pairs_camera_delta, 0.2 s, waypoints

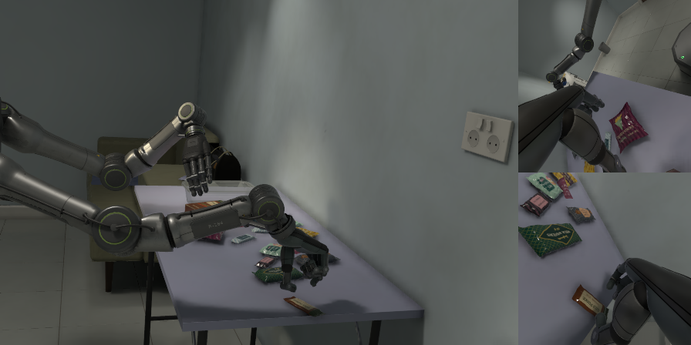R 108 280 1406, 8 100 2, 76 -8 65, 32, tips 19 21 131, 19 90 132, 7 52 89, -12 48 78, -26 46 71. L -190 45 1874, 26 95 18, 8 -20 98, 114, tips 18 13 147, 25 -124 148, 5 -124 149, -15 -125 145, -33 -123 122. Camera 613, 9 -97 -21

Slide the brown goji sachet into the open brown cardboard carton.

R: position x=-1 y=+11 z=+2 grip=+1 thumb thumb_x=+0 thumb_y=+0 thumb_z=+0 index index_x=+0 index_y=+0 index_z=+0 middle middle_x=+0 middle_y=+0 middle_z=+0 ring ring_x=+0 ring_y=+0 ring_z=+0 little little_x=+0 little_y=+0 little_z=+0 | L: position x=-2 y=+11 z=+3
